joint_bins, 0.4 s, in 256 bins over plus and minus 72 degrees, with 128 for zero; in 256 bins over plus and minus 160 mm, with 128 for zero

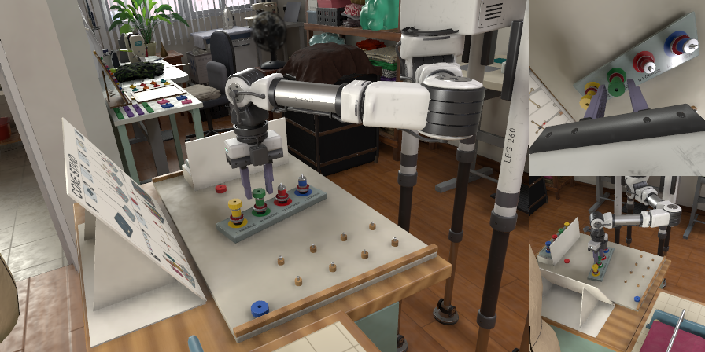R joints -50 95 85 113 83 93 38, 690 -52 83, 0 0 -100, -98 19 0, 37. Torso joints 629. Base. Camera 1040 666 501, -41 -80 -44, -86 50 -10

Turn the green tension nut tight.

127 133 130 128 125 124 39 85 126 128 128 128
